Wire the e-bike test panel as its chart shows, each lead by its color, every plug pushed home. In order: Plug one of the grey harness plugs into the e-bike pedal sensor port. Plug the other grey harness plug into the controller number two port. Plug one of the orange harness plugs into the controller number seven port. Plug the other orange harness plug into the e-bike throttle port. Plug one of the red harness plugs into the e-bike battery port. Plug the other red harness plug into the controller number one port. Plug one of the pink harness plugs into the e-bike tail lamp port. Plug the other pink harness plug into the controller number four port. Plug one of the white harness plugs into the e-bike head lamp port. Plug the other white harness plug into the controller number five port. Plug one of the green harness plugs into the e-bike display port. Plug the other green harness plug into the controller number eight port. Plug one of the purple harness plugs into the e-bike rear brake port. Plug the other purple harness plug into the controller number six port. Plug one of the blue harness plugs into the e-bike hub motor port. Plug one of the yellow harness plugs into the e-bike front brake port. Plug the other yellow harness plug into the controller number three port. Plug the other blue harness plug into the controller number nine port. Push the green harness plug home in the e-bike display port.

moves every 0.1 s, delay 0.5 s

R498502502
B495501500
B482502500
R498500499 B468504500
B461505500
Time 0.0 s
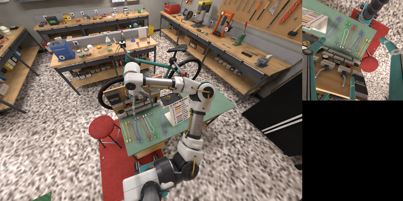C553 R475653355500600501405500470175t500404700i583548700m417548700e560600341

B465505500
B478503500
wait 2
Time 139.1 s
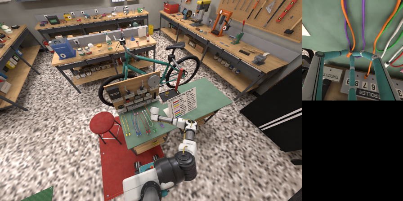C553 R501786421492586551400492499007t500479699i505501700m496501700e579708338

hold
R499505501m507498498
Rt500502499
hold
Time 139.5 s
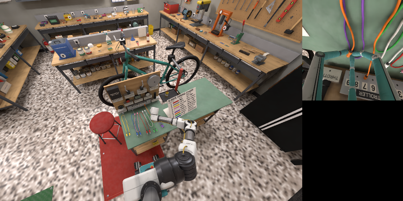C553 R501787421493586551400492499007t500479699i505501700m496501700e578709338

hold
Ri495498498
hold
hold
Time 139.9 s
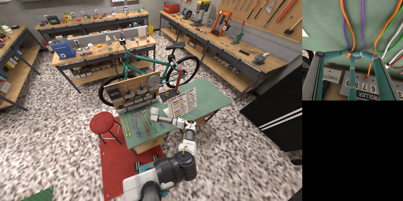C553 R501788421493586551400492499008t500479699i504502700m495502700e578709338

hold
hold
hold
hold
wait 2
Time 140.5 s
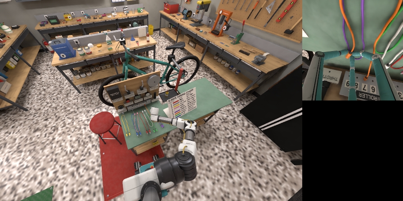C553 R501788421493586551400492499008t500479699i504502700m495502701e578709338

hold
hold
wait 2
R499502502t500504499i493497497m509496496
R499501502t500508498i488494495m514493494
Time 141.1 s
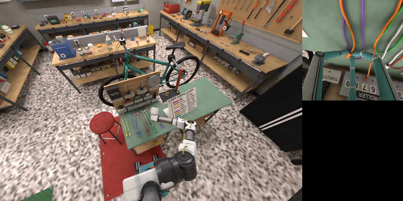C553 R501788421493586551400492499008t500479699i504502700m495502701e578709338

R499500502t500513497i482490492m520490491
R499498502500499500500t500513496i481490491m520490490
R500492504501497499500
R501485507501494497500
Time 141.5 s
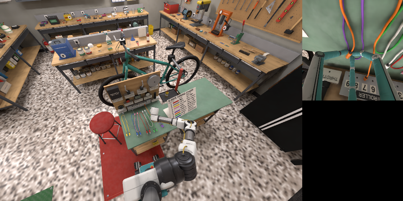C553 R501788421492586551400492499007t500479699i504501700m495501700e578709338

R507480516502490495500
R514480526502487492500
R522483538503484491500
R527487544503483490500
